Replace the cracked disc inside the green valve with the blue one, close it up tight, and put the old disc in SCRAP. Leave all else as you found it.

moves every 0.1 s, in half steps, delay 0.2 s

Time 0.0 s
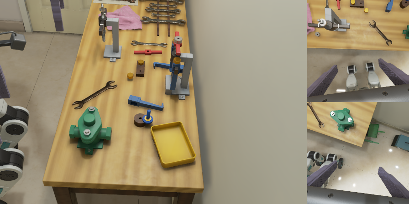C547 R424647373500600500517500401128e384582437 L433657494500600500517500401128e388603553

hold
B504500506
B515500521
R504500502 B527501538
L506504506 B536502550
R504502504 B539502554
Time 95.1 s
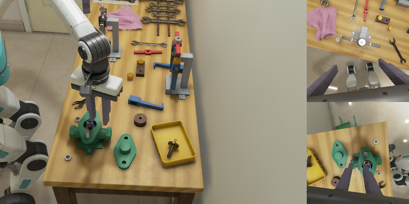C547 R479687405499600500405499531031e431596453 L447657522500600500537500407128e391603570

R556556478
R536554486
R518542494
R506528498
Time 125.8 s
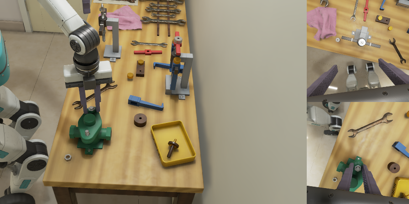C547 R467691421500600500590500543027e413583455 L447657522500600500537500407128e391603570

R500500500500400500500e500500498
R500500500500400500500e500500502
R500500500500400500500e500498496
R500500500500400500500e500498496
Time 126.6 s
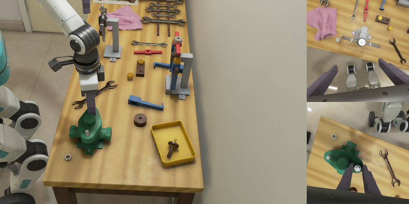C547 R467691421500600500461500592027e413583455 L447657522500600500537500407128e391603570

R500500500500442500500
R500500500500480500500e502502502
hold
R500500500500500500473
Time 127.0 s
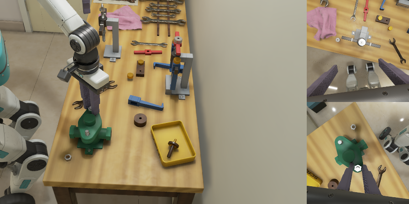C547 R467691421500600500425500566027e413583455 L447657522500600500537500407128e391603570

hold
hold
hold
hold
hold
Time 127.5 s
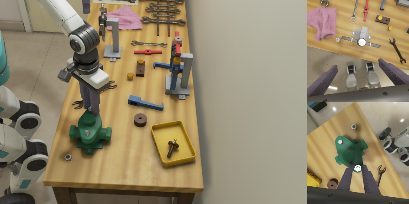C547 R467691421500600500424500566019e413583455 L447657522500600500537500407128e391603570

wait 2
R500500500500544500500
R500500500500586500500
R500500500500600500500
R500500500500600500500
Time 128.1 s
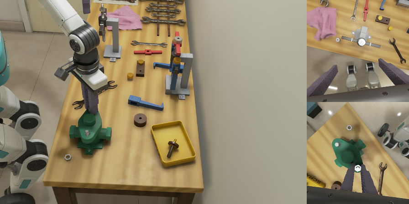C547 R467691421500600500449500586018e414585459 L447657522500600500537500407128e391603570

R500500500500600500500e508520526
R500500500500600500500e502504504
R500500500500600500500e500500500
R500500500500600500500e500502502
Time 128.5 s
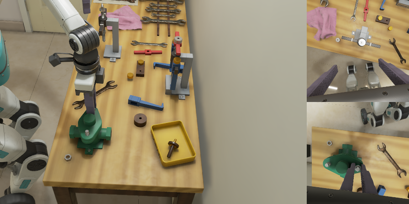C547 R467691421500600500514500599018e416590465 L447657522500600500537500407128e391603570

R500500500500600500500e500500500
R500500500500602500500e500500500
R500500500500602500500e498496496
R500500500500600500500e500498498
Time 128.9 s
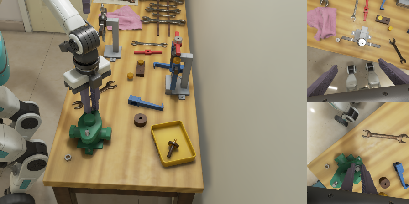C547 R467691421500600500584500554018e416590465 L447657522500600500537500407128e391603570

R500500500500600500500e500502502
R500500500500602500500e500502502
R500500500500602500500e500500500
R500500500500596500500e500496496
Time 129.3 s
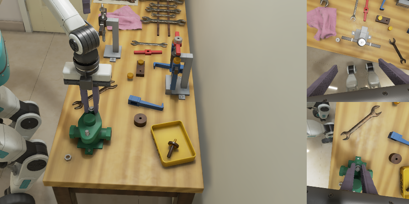C547 R467691421500600500598500481018e416590465 L447657522500600500537500407128e391603570

R500500500500578500500e500496496
R500500500500562500500e500502502
R500500500500554500500e500500500
R500500500500550500500e500500500
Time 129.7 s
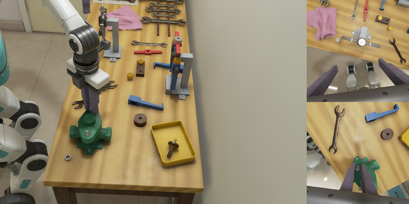C547 R467691421500600500574500432018e416589465 L447657522500600500537500407128e391603570

R500500500500534500500
hold
hold
R500500500500518500500
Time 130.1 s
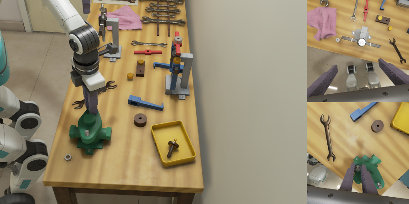C547 R467691421500600500553500415020e416590465 L447657522500600500537500407128e391603570

R500500500500532500500e500502502
R500500500500524500500
hold
hold
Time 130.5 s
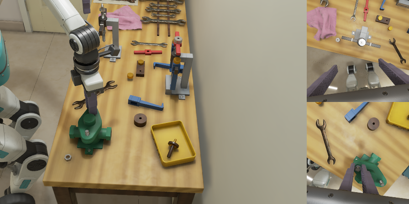C547 R467691421500600500541500409021e416590465 L447657522500600500537500407128e391603570

hold
R498500500500502500510
R498500500500502500506
hold
R500500500500502500500
hold
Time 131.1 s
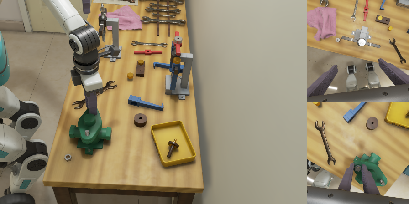C547 R467691421500600500540500408030e416590466 L447657522500600500537500407128e391603570

hold
hold
hold
R500486500500490500500
R500472498500478500500
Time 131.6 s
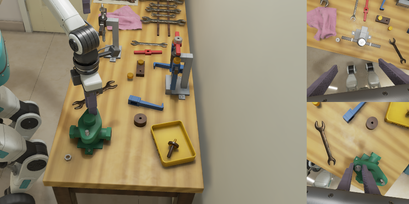C547 R467691421500600500539500408027e416590466 L447657522500600500537500407128e391603570

R498464494500472500500
R494462488500468500500
R484466466500466500500e480470466
R472474440500464500500e484466448
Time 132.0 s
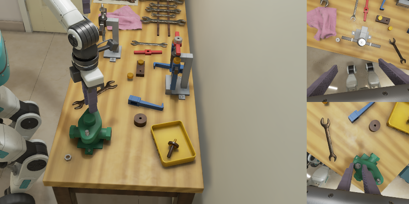C547 R466685421500600500554500416027e412587464 L447657522500600500537500407128e391603570

R463490424500464500500e490470440
R459506418500466500503e502482446
R461528422500466500500e520496458
R465546428498466500500
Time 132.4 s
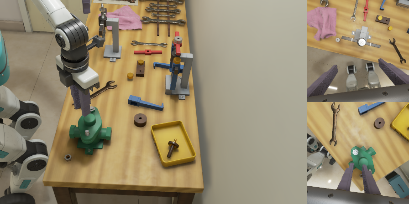C547 R460681407500600500575500434027e410580451 L447657522500600500537500407128e391603570

R472564440498466502500
R480574456498464500500
R488572474498464500500
R494562488498466500500
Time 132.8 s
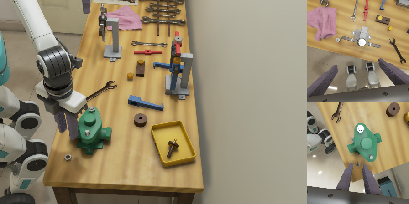C547 R453692393500600501589501455030e416581438 L447657522500600500537500407128e391603570

R498544496498470500500
R500528498500476500500
R500514500500486500500
hold
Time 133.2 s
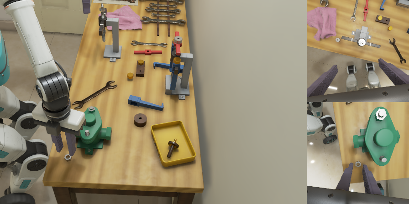C547 R452705390500600500598500478030e420582430 L447657522500600500537500407128e391603570

hold
hold
R500514500
R500530500500502500500
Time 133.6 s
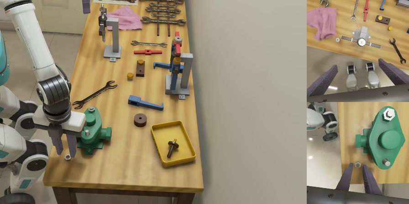C547 R451706390500600500598500482030e420582429 L447657522500600500537500407128e391603570

R500534500
R500528500e510508478
R498516500e502504484
Re500500494
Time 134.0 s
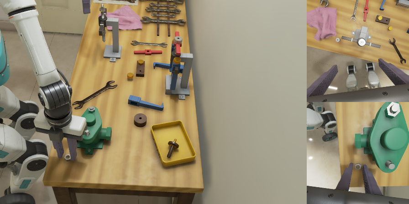C547 R452711390500600500598500481030e423585425 L447657522500600500537500407128e391603570

hold
R502500500500500498471
hold
R500500500500500500500
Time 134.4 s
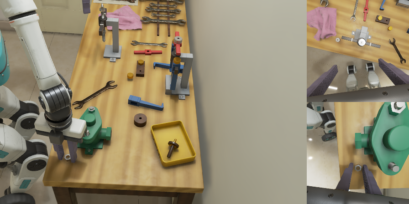C547 R451713390500600500598500481030e423585424 L447657522500600500537500407128e391603570

hold
hold
hold
hold
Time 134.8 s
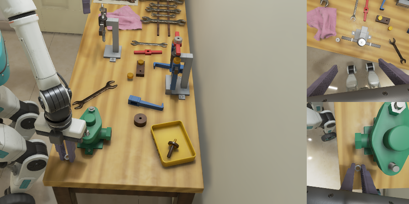C547 R451713390500600500598500481018e423585424 L447657522500600500537500407128e391603570

hold
R500486500500488500500
R500468500500476500500
R502444502500468500500
R504424502500464500500e464478542
R514414508500462502500e474486566
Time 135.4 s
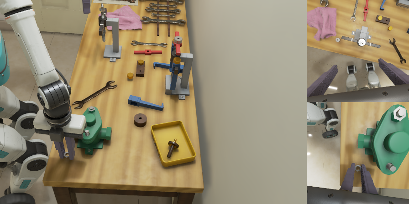C547 R452706390500600500600500497018e418581426 L447657522500600500537500407128e391603570

R528414516500462502500e489498572
R542426524500462500500e500506564
R552444530500462500500e504508542
R548468528500462500500e514514528
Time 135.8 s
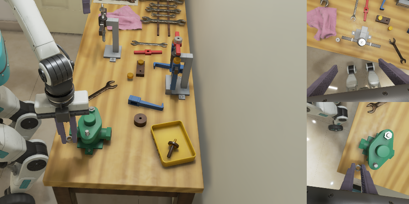C547 R457688393500600500597500526018e415580441 L447657522500600500537500407128e391603570

R540492522502462500500e518514514
R526510514502466500500
R512518506500466500500
R504512500500438498500e502500492
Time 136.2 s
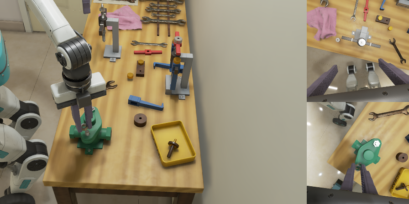C547 R466684398499600500585501552018e418583444 L447657522500600500537500407128e391603570

R500506500500408498500e500500498
R500502500500394500500e502500500
R500502500500392500500e502500500
R500502500500390500500e502500498
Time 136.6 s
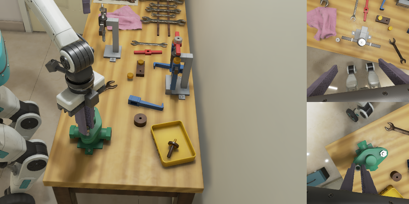C547 R467686398500600500540500592018e418583443 L447657522500600500537500407128e391603570

R498502500500398500500e500500496
R500502500500436500500
hold
R500500500
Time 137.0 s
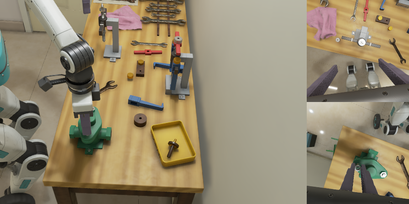C547 R467687398500600500472500596018e418582443 L447657522500600500537500407128e391603570

R500498500500500500500
R500500500
R500506500
R500514500
R500516500
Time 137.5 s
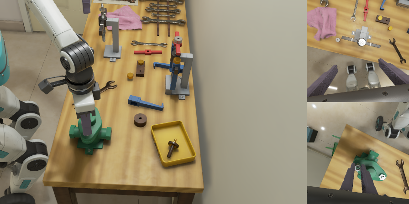C547 R467687398500600500471500596018e418582442 L447657522500600500537500407128e391603570

R500514500
R500508500
hold
R500500500
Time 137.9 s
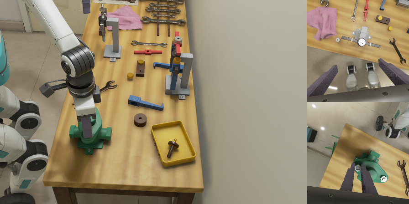C547 R467690398500600500471500596018e419583442 L447657522500600500537500407128e391603570

hold
R500500500500508500500
R500500500500546500500
R500500500500586500500
R500500500500606500500
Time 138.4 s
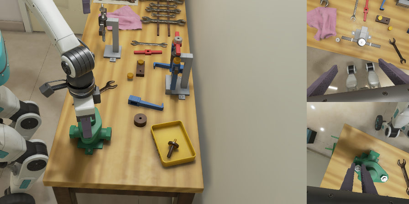C547 R467690398500600500486500599018e421584444 L447657522500600500537500407128e391603570

R500500500500610500500
R500500500500610500500
R500500500500608500500e522534534
R500502500500608500500
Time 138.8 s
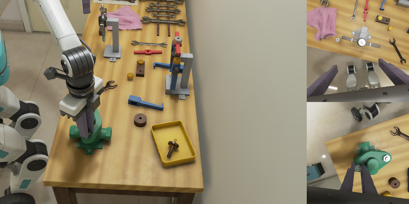C547 R467690398500600500563500578018e427592454 L447657522500600500537500407128e391603570

R500502500500608500500
R500502500500610500500e520534526
R500502500500610500500
R500502500500610500500
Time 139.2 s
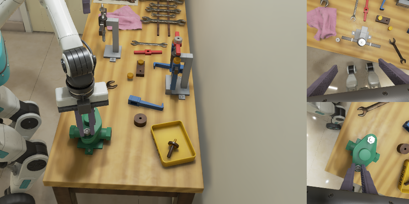C547 R467690398500600500600500506018e431599460 L447657522500600500537500407128e391603570

R500502500500608500500e516534518
R500500500500608500500
R500500500500610500500
R500500500500610500500e514532512
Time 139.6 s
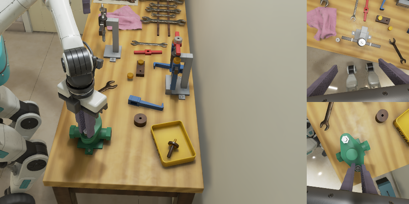C547 R467690398500600500579500438018e434605464 L447657522500600500537500407128e391603570

R500500500500610500500
R500500500500610500500e512528508
R500500500500602500510
R500500500500564500509
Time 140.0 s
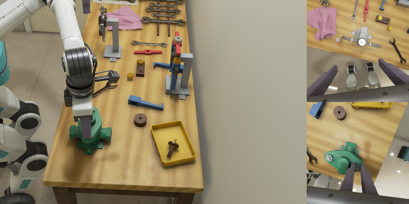C547 R467690398500600500497500400018e438614467 L447657522500600500537500407128e391603570

hold
hold
hold
R500502500500500500500
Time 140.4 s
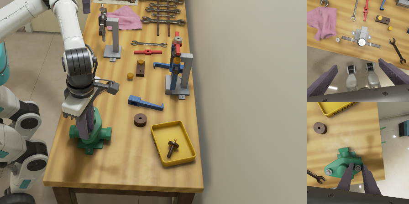C547 R467690398500600500469500405027e439617468 L447657522500600500537500407128e391603570

hold
hold
hold
R500500500500456500500
R500500500500410500500e490472490
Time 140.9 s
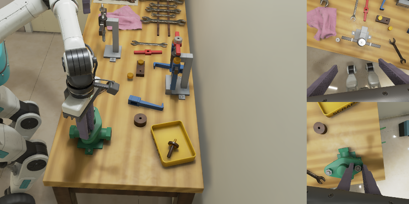C547 R467690398500600500469500405027e439617468 L447657522500600500537500407128e391603570

R500498500500394500500
R500498500500394500500
R500500500500394500500e486468488
R500500500500394500500
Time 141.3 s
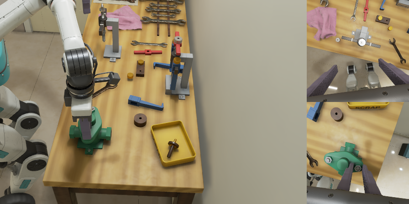C547 R467690398500600500531500405027e436611466 L447657522500600500537500407128e391603570

R500500500500394500500
R500500498500394500500e484466484
R500500500500396500500
R500498500500396500500
